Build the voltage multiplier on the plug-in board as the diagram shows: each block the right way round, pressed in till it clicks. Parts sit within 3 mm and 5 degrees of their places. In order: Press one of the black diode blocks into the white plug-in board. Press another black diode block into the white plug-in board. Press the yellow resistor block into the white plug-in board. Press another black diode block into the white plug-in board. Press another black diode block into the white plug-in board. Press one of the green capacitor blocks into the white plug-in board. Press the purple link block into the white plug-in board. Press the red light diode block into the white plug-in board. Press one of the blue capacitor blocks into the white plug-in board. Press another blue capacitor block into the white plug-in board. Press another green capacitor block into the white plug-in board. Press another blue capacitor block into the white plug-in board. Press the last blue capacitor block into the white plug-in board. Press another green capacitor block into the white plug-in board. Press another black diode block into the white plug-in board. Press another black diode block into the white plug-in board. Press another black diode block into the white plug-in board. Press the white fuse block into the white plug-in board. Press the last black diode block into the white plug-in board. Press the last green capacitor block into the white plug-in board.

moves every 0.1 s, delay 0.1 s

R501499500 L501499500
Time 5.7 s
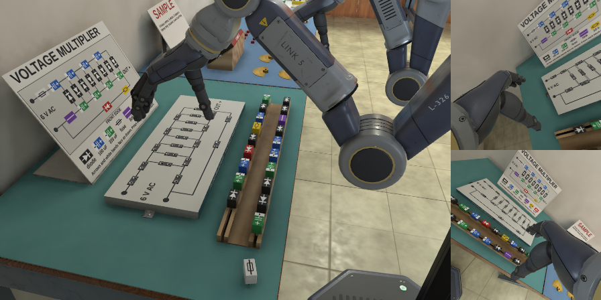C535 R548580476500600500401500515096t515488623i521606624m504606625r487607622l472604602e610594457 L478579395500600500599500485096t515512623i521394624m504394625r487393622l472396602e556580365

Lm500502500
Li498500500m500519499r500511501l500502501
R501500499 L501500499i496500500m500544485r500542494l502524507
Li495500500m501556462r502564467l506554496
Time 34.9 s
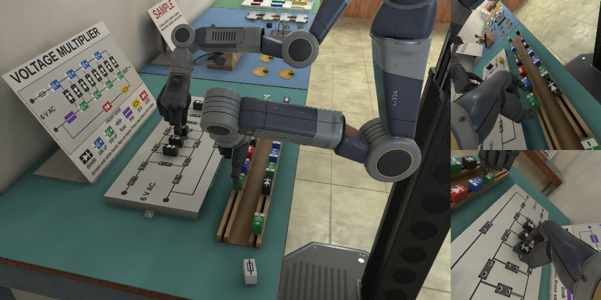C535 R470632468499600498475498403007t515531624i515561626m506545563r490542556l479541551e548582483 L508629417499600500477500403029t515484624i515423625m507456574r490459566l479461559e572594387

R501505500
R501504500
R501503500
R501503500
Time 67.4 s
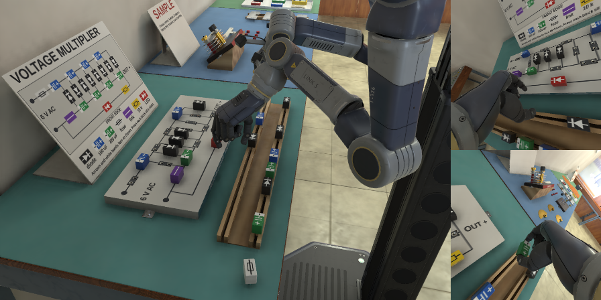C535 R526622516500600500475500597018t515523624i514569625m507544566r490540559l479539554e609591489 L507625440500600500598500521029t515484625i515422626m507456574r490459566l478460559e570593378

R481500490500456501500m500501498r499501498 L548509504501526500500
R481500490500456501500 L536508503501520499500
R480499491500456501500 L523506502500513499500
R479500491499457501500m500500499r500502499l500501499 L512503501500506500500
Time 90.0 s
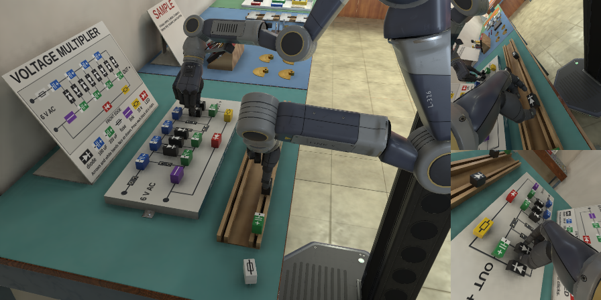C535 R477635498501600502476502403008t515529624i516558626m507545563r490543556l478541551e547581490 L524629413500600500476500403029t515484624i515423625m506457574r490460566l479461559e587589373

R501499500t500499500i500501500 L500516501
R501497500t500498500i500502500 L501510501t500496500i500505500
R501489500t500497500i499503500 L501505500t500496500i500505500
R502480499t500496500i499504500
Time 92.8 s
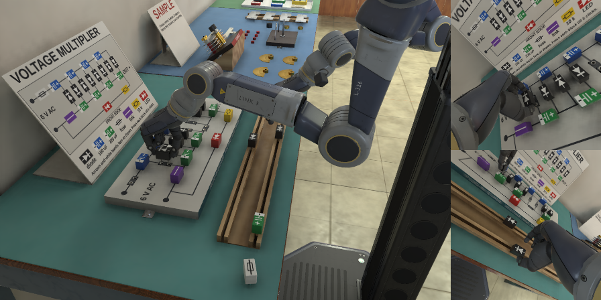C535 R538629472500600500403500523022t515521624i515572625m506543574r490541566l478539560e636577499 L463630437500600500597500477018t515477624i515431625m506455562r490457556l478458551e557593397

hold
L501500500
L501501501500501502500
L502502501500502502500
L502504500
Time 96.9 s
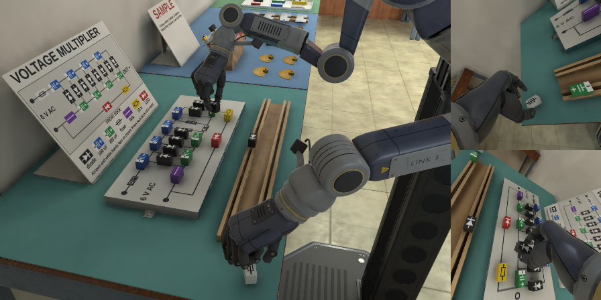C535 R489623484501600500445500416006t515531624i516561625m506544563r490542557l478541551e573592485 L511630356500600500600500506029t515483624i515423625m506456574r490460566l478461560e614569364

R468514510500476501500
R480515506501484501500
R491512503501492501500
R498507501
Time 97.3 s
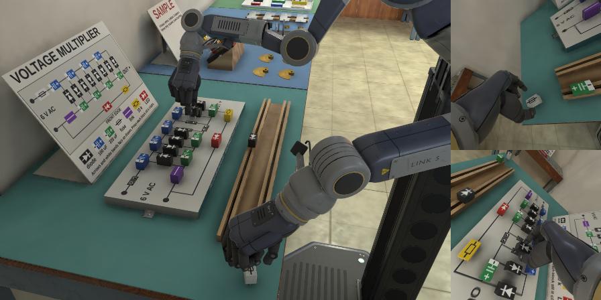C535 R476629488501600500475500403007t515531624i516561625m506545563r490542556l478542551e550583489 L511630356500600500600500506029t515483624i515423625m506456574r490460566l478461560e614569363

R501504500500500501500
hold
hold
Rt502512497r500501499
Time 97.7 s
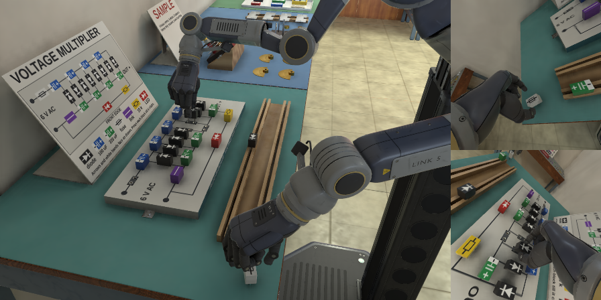C535 R475630488500600500476500403007t515531624i516561625m506545563r490542556l478542551e549582489 L511630356500600500600500506029t515483624i515423625m506456574r490460566l478461560e614569363

hold
hold
hold
R501500500499502501500
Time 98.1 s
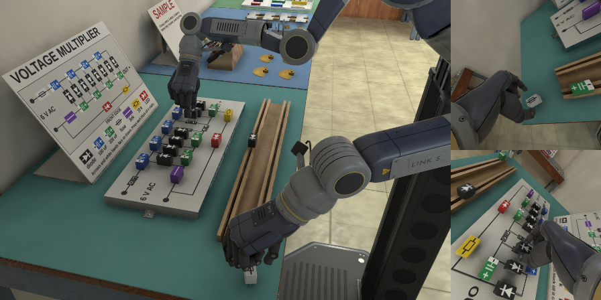C535 R475630488500600500475500403007t516531624i516561625m506545563r490543556l478542551e549582489 L511630356500600500600500506029t515483624i515423625m506456574r490460566l478461560e614569363

R500502501
R500504501499501501500
R501504500
R501505500
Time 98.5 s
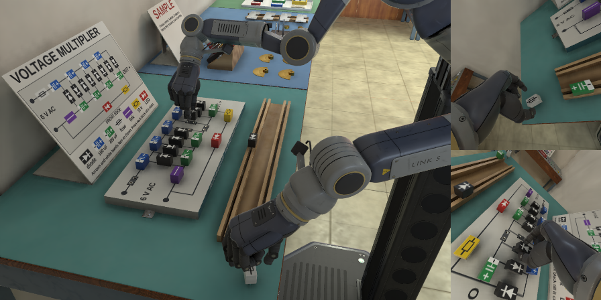C535 R475632488499600499473498404007t516531624i516561625m506545563r490543556l478542551e549583489 L511630356500600500600500506029t515483624i515423625m506456574r490460566l478461560e614569363

R501505500
R501505500
R501505500
R501504500
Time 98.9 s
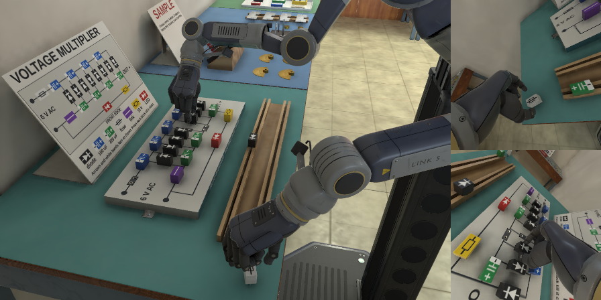C535 R475634488499600499473498404007t516531624i516561625m506545563r490543556l478542551e550583489 L511630356500600500600500506029t515483624i515423625m506456574r490460566l478461560e614569363

R501503500
hold
R501502500
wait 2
R501501500t501508498i500493498 L501506501500499500500t500495500i500505500
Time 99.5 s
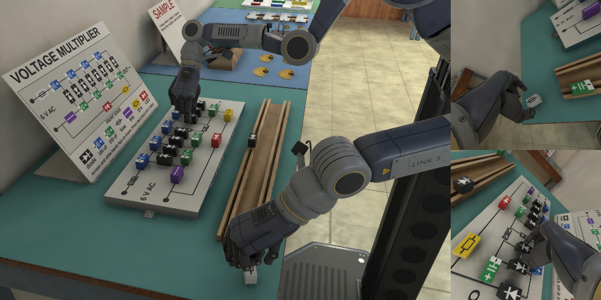C535 R475635488499600499473498404007t516531624i516561625m506545563r490543556l478542551e550583490 L511630356500600500600500506029t515483624i515423625m506456574r490460566l478461560e614569363

R501500500t500501500i500499500 L501513501
R501499500t500499500i500501500 L501514501i500505500
R501497500t500497500i500502500 L501511500499500500500t500496500i500505500
R501489500t500497500i500503500 L501507500t500497500i500505500
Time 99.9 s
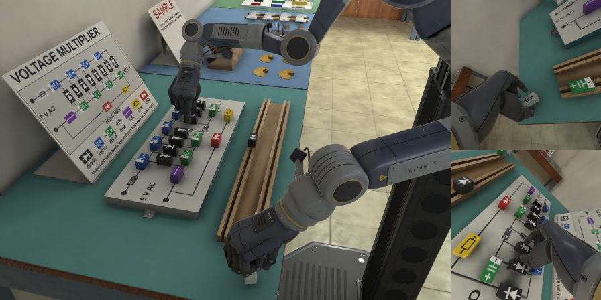C535 R475635488499600499473499404009t516530624i516562625m506545563r490543556l478542551e550583490 L511635356500600500600500507022t515479624i515427625m506456574r490460566l478461560e613570364

R503480500t500494500i500507500m500500502r500499501l500499501 L501504500500500500500t500497500i500505500
R508478496t500489500i500513500r500499502 Lt500497500i500505500
R516482491m500498507r500498506l501498505 Lt500496500i500505500
R527488484501499499500i499508500m500498508r500499504l501499504 Li500505500
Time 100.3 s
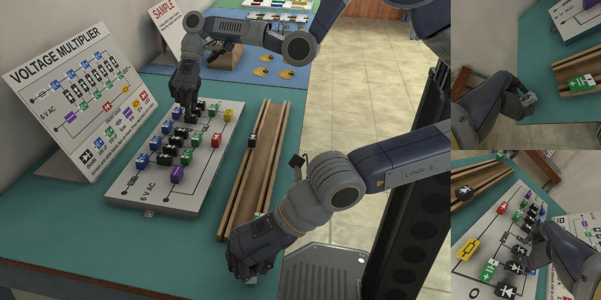C535 R476628487499600499473498404018t516524624i516569625m506545564r490542557l478541552e551584489 L511637356500600500600500507016t515476624i515433626m507456574r490460566l478461560e613571365

R537493478m500499508r500498504l501498504 Lt500496500i500505500
R543497474r500498503l501499503 Lt500496500i501505500
R546500473500499499500t499499500m500501503r500499503 Lt500496500i501506500
R547503472 Lt500499500i500502499
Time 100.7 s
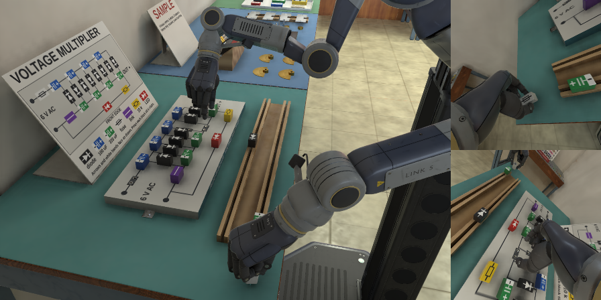C535 R491624478499600500474500403028t516517624i515577625m506543573r490540562l479539556e566590486 L511637356500600500600500507009t515472624i515438626m507456574r490460566l478461560e613571364

R545505473500499500500r500500502l500500502 L501498501t501495499i501507498m500500499r500500499l500500499
R542507475500499500500r500500502 L501487500t501489497i502511496m500500497r500500497l501500497
R537508478 L500475501t501486496i502513496
R527507484499499499500r500501501 L494470507500501500500m500500497r500500497l501499497
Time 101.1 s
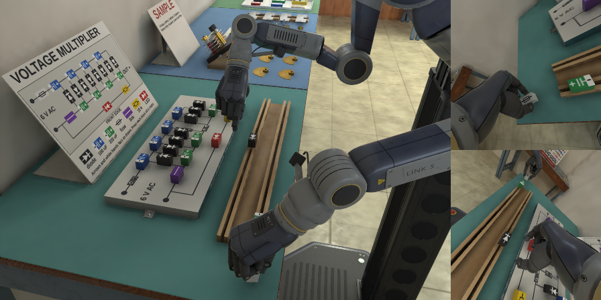C535 R511626466499600501476501403029t515517624i515577625m506544574r490539565l479538559e587594488 L511635356500600500600500507008t515471624i516440625m507456573r490460565l479461559e613570364

R517506491 L487472513500502500500t501486496i502514495m500500497r500500497l501499497
R508503496 L477479523500503500500m500500497r500500497
R502501499 L468487531500504500500m500500497r500500497l500500498e468526501
L463493537500505500500m500500497r500500497l500500498
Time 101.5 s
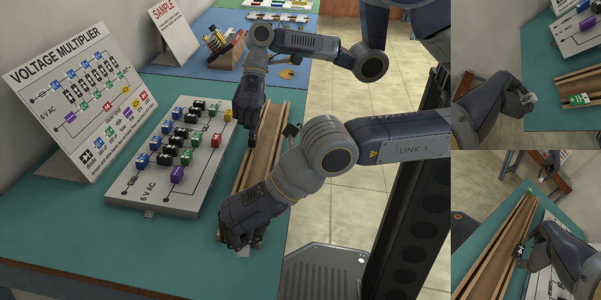C535 R519629461500600500477500403029t515517624i515577625m506544574r490540566l479539559e595593491 L505623362500600500600500504007t515470624i516440625m507456570r490460561l479460555e609574365

L461497539500505500500
L460499540500505500500m500500497r500499497l500499498
L461500539500506500500
L461499539500506500500m500500497
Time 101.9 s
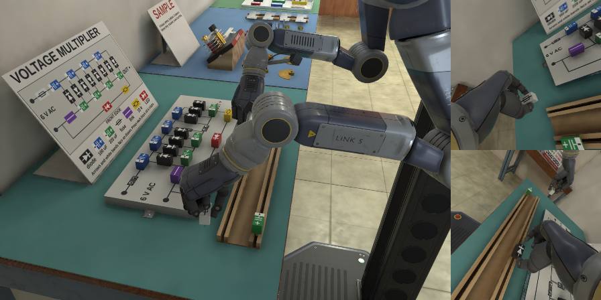C535 R519629461500600500477500403029t515517624i515577625m506544574r490540566l479539559e595594491 L488622379501600500600499497007t515470624i516441625m507456566r490460558l479460553e589587371

L461499540500505501500
L461499539500505501500m500499498r499499499l500499499
L461499539500505501500
L461499539499505501500
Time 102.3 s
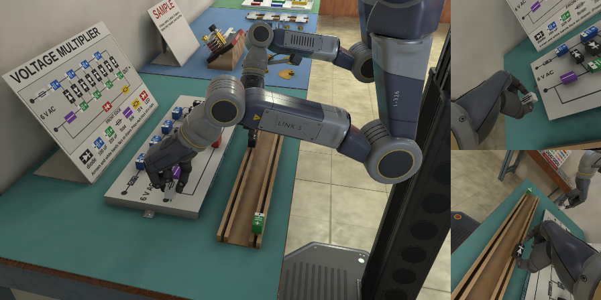C535 R519629461500600500477500403029t515517624i515577625m506544574r490540566l479539559e595594491 L470622396501600500599499488007t515470624i516441625m507455564r490459557l479459552e569594388

L461500539500505501500t502486496r500498499
L464505535500505501500
L470511530500505501500
L479514522500503501500
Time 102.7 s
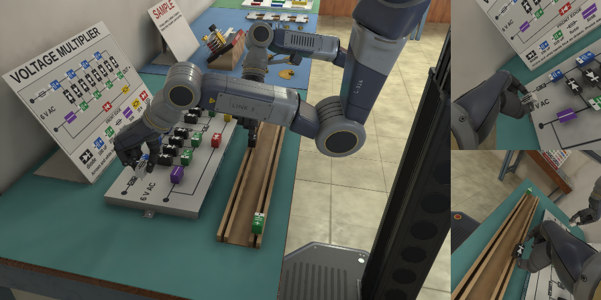C535 R519629461500600500477500403029t515517624i515577625m506544574r490540566l479539559e595594491 L453623413501600500598499480007t515470624i516440625m507455563r490457556l478458551e552591404

L487515514500502501500
L494512506
L499507501
hold
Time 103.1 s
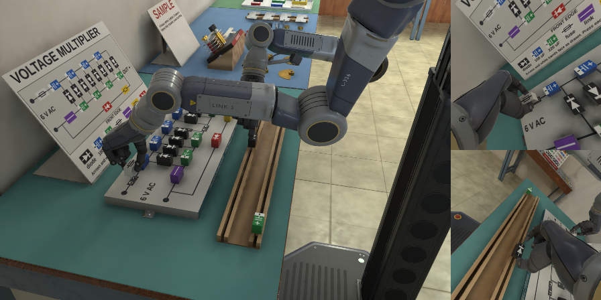C535 R519629461500600500477500403029t515517624i515577625m506544574r490540566l479539559e595594491 L446629421501600500597499476007t515470624i516440625m507455563r490457556l478458551e547589408

L502501499
hold
hold
hold
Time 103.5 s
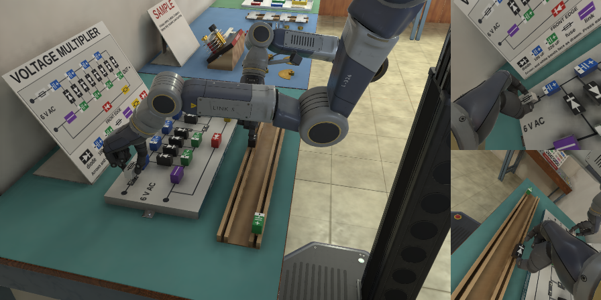C535 R519629461500600500477500403029t515517624i515577625m506544574r490540566l479539559e595594491 L446630420500600500597500476007t515470624i516440625m507455563r490457556l478458551e547589408

L500500500500499497500
L499502500499498495500e489494511
L499503500
L500504501
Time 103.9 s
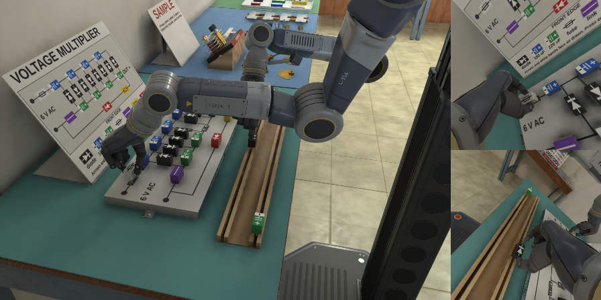C535 R519629461500600500477500403029t515517624i515577625m506544574r490540566l479539559e595594491 L445631421504600499597495478007t515470624i516440625m507455563r490457556l478458551e545588410

L501505500
L501505499500500500500
L501505499
L501505500
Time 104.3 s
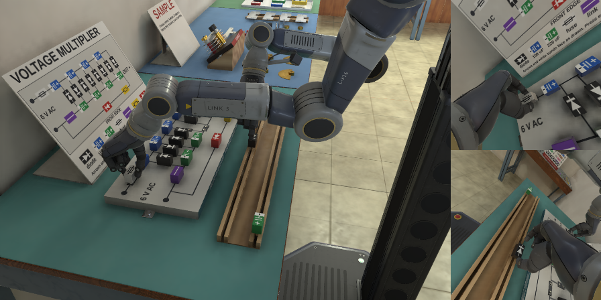C535 R519629461500600500477500403029t515517624i515577625m506544574r490540566l479539559e595594491 L445633420505600499597495478007t515470624i516440625m507455563r490457556l478458551e545588410

L501504500
L501503500
hold
L501502499
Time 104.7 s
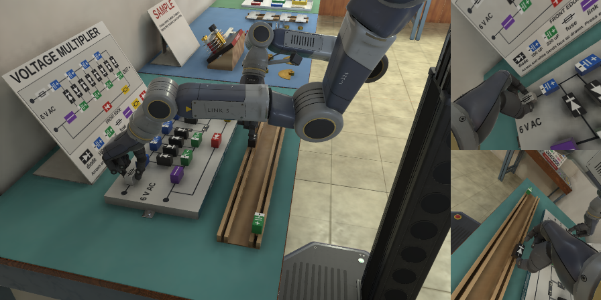C535 R519629461500600500477500403029t515517624i515577625m506544574r490540566l479539559e595594491 L445635421505600499597495478007t515470624i516441625m507455563r490457556l478458551e545588410

hold
hold
R500509499t500504500i500496500 Lt501490498i501510497
R500517499t500505500i500495500 L501500500t500497499i500503499
R501516500i500495500 L501499500t500501500i500499500
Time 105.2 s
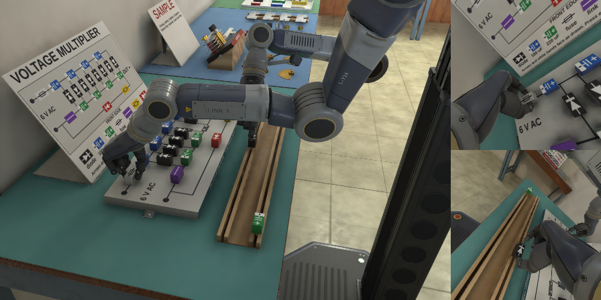C535 R519631461500600500476500403028t515517624i515577625m506544574r490540566l479539559e596594491 L445635421505600499597495478007t516470624i516441625m507455563r490457556l478458551e545588410

R501510500500500501500t500504500i500495500 L501497499t500502500i500498500
R501505500t500504500i500495500 L501488499t500503500i500497500
Ri500495500 L502479499500499500500t500504500i500496500
Rt500501500i500498500 L509478497500495501500t500511500i500486500m500502503r500502504l500502504
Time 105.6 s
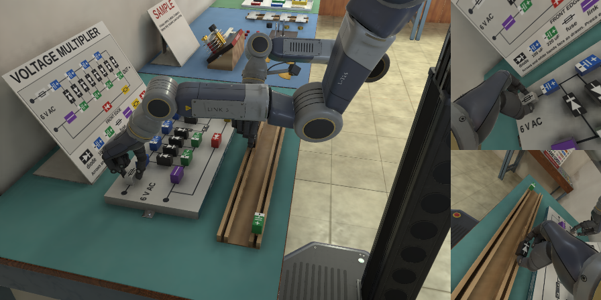C535 R519636461500600500477500403020t515522624i515571625m506544574r490540566l479539559e597594491 L445633420505600499597495478011t515473624i516438626m507455563r490457556l478458551e545588410

R501498500t501506499i501493499m500500498r500500499l500501499 L518481492500490502500i500486500m500501503l500501503
R501489500t501512497i502488497m500500497r500500497l501500497 L531488485500482501500m500501508r500502507l501502506
R500478500500501500500t501513497i502487497m500500497 L542494480500475501500m500501507r500500504l500500503
R495473501500506500500t501515497i502485496m500500497r500500497l501501497 L549497476500471502500m499500506r500500504l500500503
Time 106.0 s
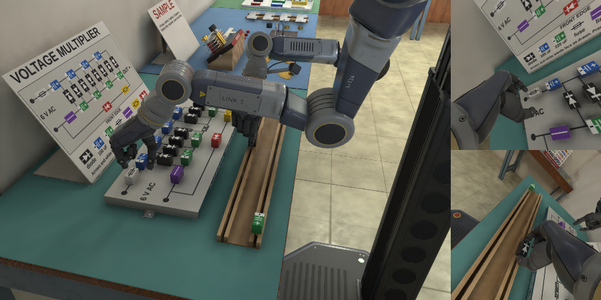C535 R519634461500600500477500403019t515523624i515570626m507544573r490540565l479539558e597594491 L453625417503600499600497494027t515483624i516424626m507456567r490459560l478460555e553591407

R488474504500513500500m500500497r500500497l501501497 L551499474500469502500m499500504r500500502l500500502
R478480508500522500500m500500497 L551500473500468501500r500500502
R469488511500530500500m500500497r500500497l500500498 L551500473500468500500i499500500r500500502
R465494513500535500500 L551500474500468499500l501500501
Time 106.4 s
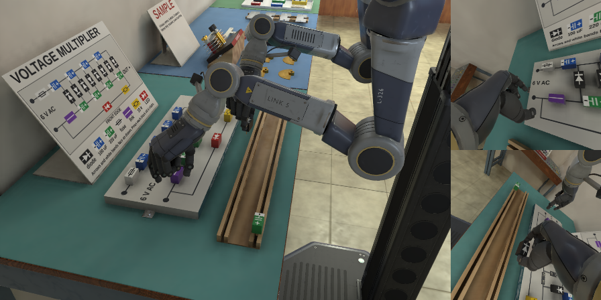C535 R513623463500600500458500409018t515523624i516569625m507544569r490540561l479540555e594594490 L475624406499600500592500540029t515484624i516423626m506457574r490459564l478460558e569594385

R463498514500537500500m500500497r500501497l500500498 L552501475500467499500r500501501
R462500514501538500500 L553504475500467499500
R462500514501538501500m500500497r500501498l500501498 L552506474500468498500l500501501
R462499513501538501500 L548508476500471498500e511491478
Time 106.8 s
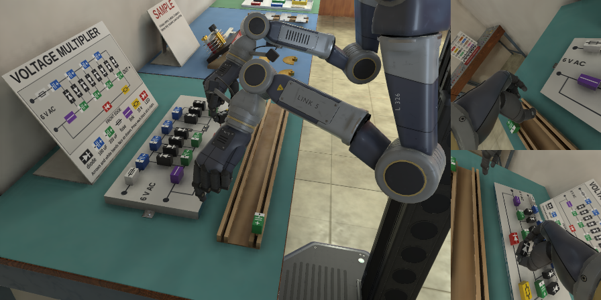C535 R496622469501600500416501446018t515523624i515569625m507544566r490541558l479540553e589594489 L497624394498600500562501578029t515484624i515423626m506457574r490460566l479460559e576590368

R463500513500538501500 L542509479500474498500e510491482
R465506512500535501500m500501498r499501499l500501499 L531508485500481498500
R470512511501531501500e478496486 L520506491500488499500
R478516508501523501500 L511504496500494499500
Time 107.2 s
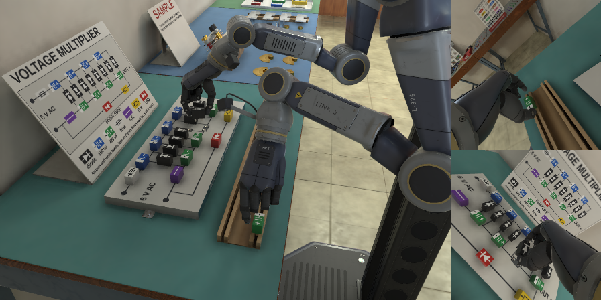C535 R480623475501600499400501499018t515523624i515569625m507544564r490541557l478541551e580593485 L514628385499600500529500596029t515484624i515423626m506457574r490460566l479461560e581586359

R487516505501514500500r500502499
R495512503501507500500
R500507501
R502504500
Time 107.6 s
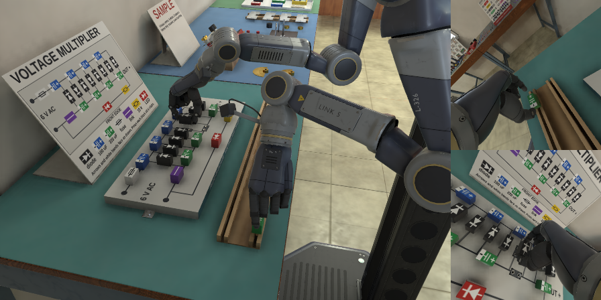C535 R473629478501600500403501524019t515523624i515569625m507545562r490543556l478542551e574592482 L517629384500600500524500597029t515484624i515423626m506457574r490460566l479461560e582586359

hold
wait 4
R501499501 L501499501
hold
R501500501
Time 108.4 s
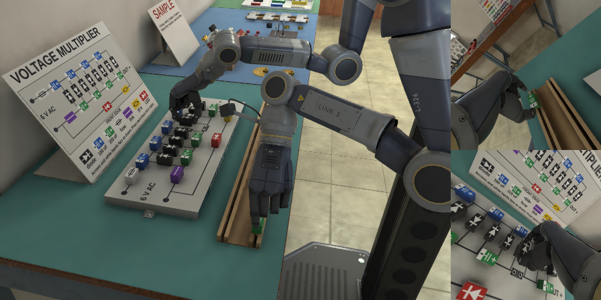C535 R473630478500600501403500524019t515523624i515569625m507545562r490543556l478542551e575592482 L517629384500600500524500597029t515484624i515423626m506457574r490460566l479461560e582586359

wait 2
R501499501
R500499502
R500500502499501501500
R501502501
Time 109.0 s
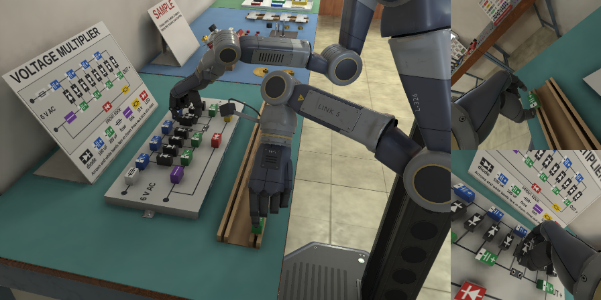C535 R473630478500600501403500524019t515523624i515569625m507545562r490543556l478542551e575592482 L517629384500600500524500597029t515484624i515423626m506457574r490460566l479461560e582586359

R501504500
R501505500
R501505500
R501505500
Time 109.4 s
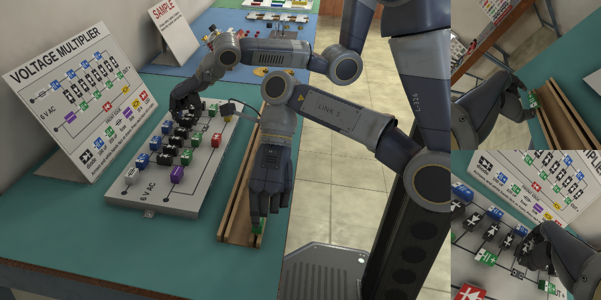C535 R473632479500600500403500525019t515523624i515569625m507545562r490543556l478542551e575592482 L517629384500600500524500597029t515484624i515423626m506457574r490460566l479461560e582586359

R501505500
R501504501t502514497i501486497
R501504501
hold
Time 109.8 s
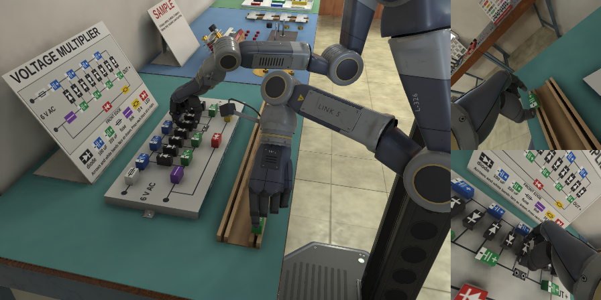C535 R473634478500600500403500525019t515523624i515569625m507545562r490543556l478542551e576592482 L517629384500600500524500597029t515484624i515423626m506457574r490460566l479461560e582586359

hold
L500500501
hold
Rt501511498i501490498 L501501500t499496500i500505500
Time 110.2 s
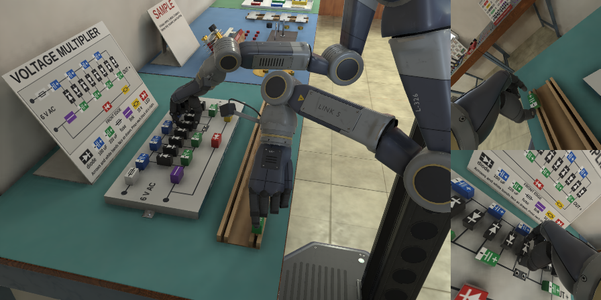C535 R473635478499600500403499525019t515523624i515569625m507545562r490543556l478542551e576592482 L517629384500600500524500597029t515484624i515423626m506457574r490460566l479461560e581586359

R501501501t500504499i500497499 L501509500t499495500i500506500
R501500501t500499500i500501500 L500516501t500495500i500506500
R501499501t500498500i500502500 L500515501t500496500i500506500
R501497501t500497500i500503500 L501510501t500496500i500506500
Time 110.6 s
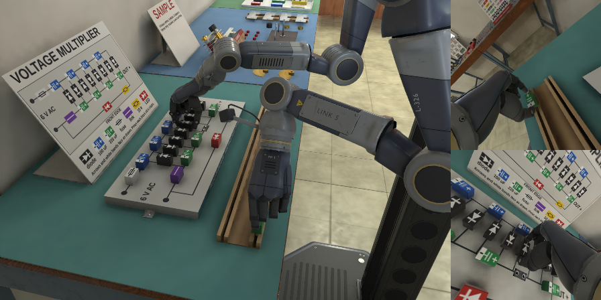C535 R473635478500600500403500525020t515522624i514570625m507545562r490543556l478542551e576592482 L517633384500600500524500597022t515480624i515427626m506457574r490460566l479461560e582586359

R501489501t500496500i500504500 L502505501i500506500
R502480501t500494500i500507500m500499505r500498504l500499504 Li500504499
R507478506t500497500i501505500m500499506r500499503l500499503 Lt501493499i501509498m500500498r500500498l500499498
R513481514m500500506r500498507l501498506 L501498500t501487497i502514496m500500497r500500497l501500497
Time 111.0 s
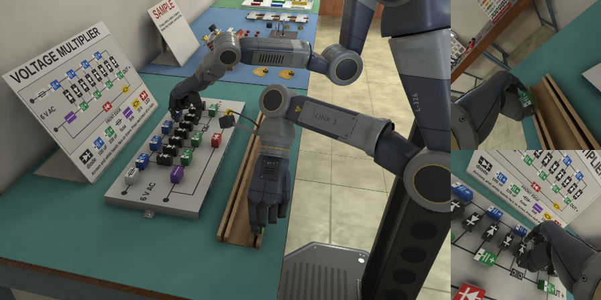C535 R473630479500600500403500525027t515518624i514574626m507545563r490543556l478541551e575592482 L517636384500600500524500597019t515478625i515430626m506457574r490460566l479461560e582586359

R523483526m500500506r500499504l500499503 L501489500t501486497
R532485537m500500506r500500504 L500478501499501500500t501485496i502515496m500500497r500500497l501499497
R537488543r500500502l500500502 L499473508499506500500t501485497m500500497r500500497l501500497
R539490545r500500502 L496473516500514500500m500500497
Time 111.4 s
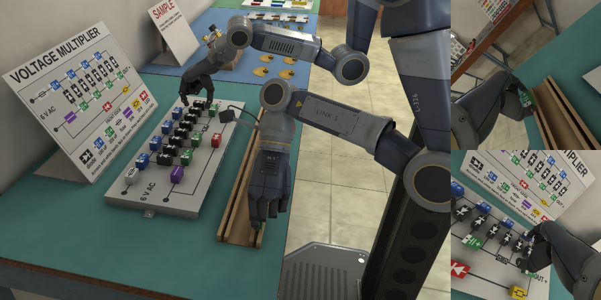C535 R482623490499600500403499525029t515516624i515577625m507544572r490541563l478539556e583594486 L516631384500600500524500597018t515477624i515432625m506457571r490460563l479461557e582586359

R539492545r500500502 L492480527500525500500t501486497m500500497r500500497l500500498
R539493545r500500502l501500502 L489488536500534500500e485501493
R539493545500499499500r500499501 L487495542500540500500m500500497r500499497l500500498e484500492
R539493545r500499501 L486498545500543501500e487499494
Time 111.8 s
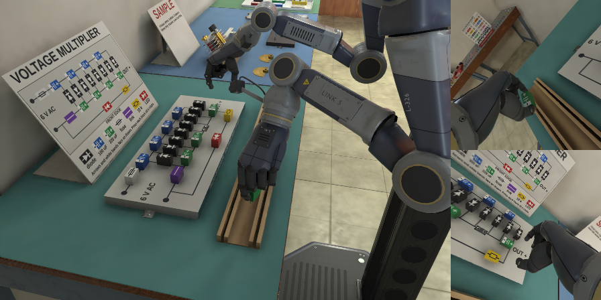C535 R500619510499600500403499525029t515516624i515577625m507544574r490541565l478539558e597593490 L513622396501600500557500582018t515477624i515432625m506457567r490460559l479460554e577587359

R539493545 L486499546501543501500m500500497l500499498e489500496
R540493545500500500500 L486500546501543500500e490501498
R540494545 L486500546501544500500m500499498r499499499
R539494544 L485500546501544501500
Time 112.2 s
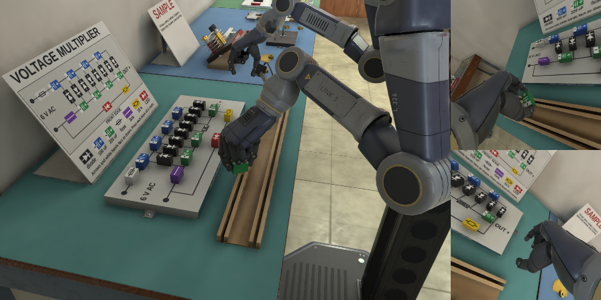C535 R517616530500600500403500524029t515516624i515577625m507544574r490540566l479539559e603593488 L507622416501600499595500530018t515477624i515432625m506457564r491459557l479460552e571587358

R535494540 L485500545501544501500
R530494535 L485500545501543500500m500499500r500498499l500499499
R522494525 L486499542501540500500e493510530
R514495515 L487499539502538501500e495510538
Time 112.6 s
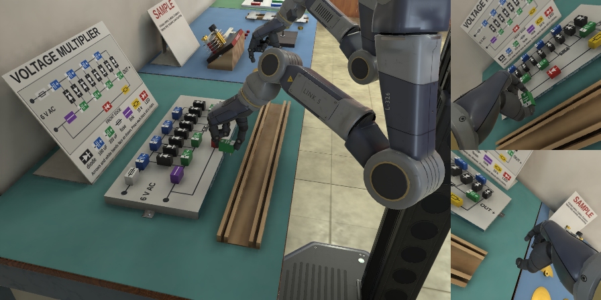C535 R533613547499600500403499524029t515516624i515577625m507544574r490540566l479539559e595594485 L500622436501600499593499464019t515477624i515432625m506455563r490458557l478459551e569590366

R508496508 L488500537501536501500e500509554
L488500536501535500500e500504570
L488500537501536500500e493497576
L488500541501539500500
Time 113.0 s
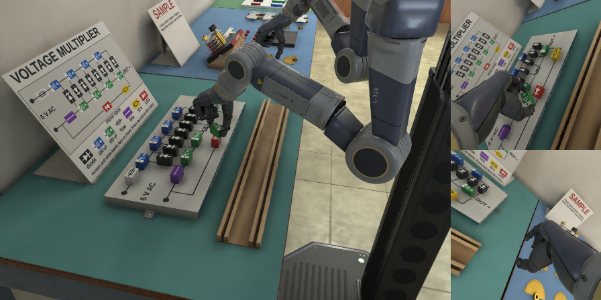C535 R536611552500600500403500524029t515516624i515577625m507544574r490540566l479539559e588594486 L494622453501600499559499420019t515477624i515432625m506455563r490457556l478458551e568594390

R501500499 L486500543501541501500
L486505541501540501500
L487511534500535501500
L491514523500525501500
